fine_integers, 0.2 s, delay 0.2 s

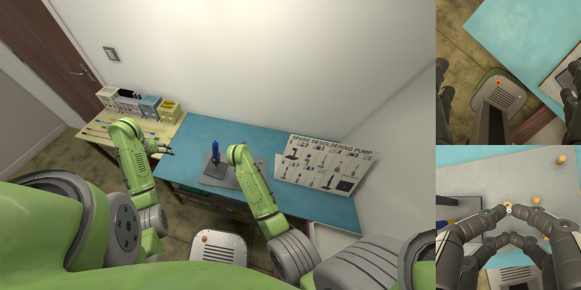R 478 -43 172, 39 -8 -92, -19 -98 1, 3, tips 18 -8 146, 18 11 146, -18 7 146, -18 -5 146. L 414 359 233, 18 -2 -98, 60 -79 13, 126, tips 18 74 147, 18 -74 147, -18 -74 147, -18 74 147. Base. Camera 103 12 848, 57 9 -82, 15 -99 0
47820,-4264,17247,30181,-2825,6229,297,1841,-828,14649,1842,1069,14642,-1842,662,14574,-1842,-458,14592,41424,35914,23278,28902,9803,2475,12610,1843,7401,14657,1842,-7409,14653,-1842,-7409,14653,-1842,7409,14653,0,0,0

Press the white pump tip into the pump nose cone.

47853,-1644,27040,30550,-432,6244,0,1841,79,14234,1842,-263,14040,-1842,-460,14051,-1842,674,14054,41471,35927,23282,28905,9796,2504,12610,1843,7402,14656,1842,-7410,14652,-1842,-7410,14652,-1842,7410,14652,-6,10,-1
